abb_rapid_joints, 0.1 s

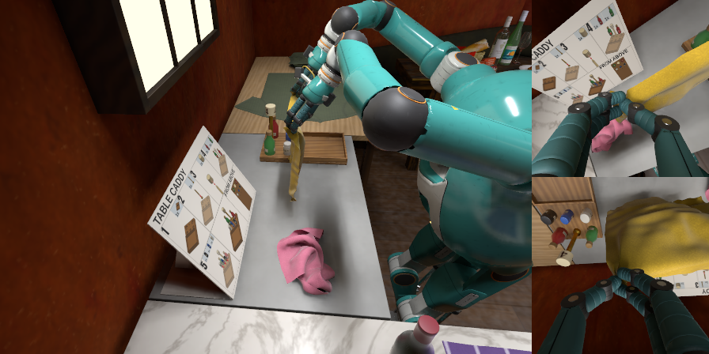R joints 114 81 -75 119 85 -80 -24, 510 -219 334, 54 0 -84, 0 100 0, 0, tips 0 -7 145, 12 4 147, -12 -3 145. L joints 119 40 -72 101 -102 92 -37, 511 -13 319, 54 0 -84, -47 -83 -30, 0, tips 0 7 145, 12 -1 145, -12 -3 146. Torso joints 462. Base. Camera 484 718 711, 11 -78 -61, -99 -11 -4
T_ROB_R: MoveAbsJ [114.4,80.7,-74.7,118.6,85.5,-80.3,-24.1], vmax, fine, tool0;
T_ROB_R: g_MoveTo 0.0;
T_ROB_R: Set_thumb [0.0,-7.5,144.9];
T_ROB_R: Set_index [11.5,3.8,147.2];
T_ROB_R: Set_middle [-11.5,-3.0,145.2];
T_ROB_L: MoveAbsJ [118.6,39.8,-72.3,101.0,-102.3,91.8,-37.1], vmax, fine, tool0;
T_ROB_L: g_MoveTo 0.0;
T_ROB_L: Set_thumb [0.0,6.9,144.8];
T_ROB_L: Set_index [11.5,-1.0,145.1];
T_ROB_L: Set_middle [-11.5,-3.3,145.9];
Set_torso [461.6];
Set_base [0.0,0.0,0.0];

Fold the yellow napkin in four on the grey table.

T_ROB_R: MoveAbsJ [114.2,80.9,-74.6,120.2,83.0,-79.6,-22.6], vmax, fine, tool0;
T_ROB_R: g_MoveTo 0.3;
T_ROB_R: Set_thumb [0.0,6.7,137.7];
T_ROB_R: Set_index [11.5,-10.3,140.8];
T_ROB_R: Set_middle [-11.5,-11.6,140.6];
T_ROB_L: MoveAbsJ [118.7,40.2,-73.1,102.6,-104.2,90.8,-41.4], vmax, fine, tool0;
T_ROB_L: Set_thumb [0.0,-6.9,137.6];
T_ROB_L: Set_index [11.5,6.9,140.7];
T_ROB_L: Set_middle [-11.5,7.3,140.8];
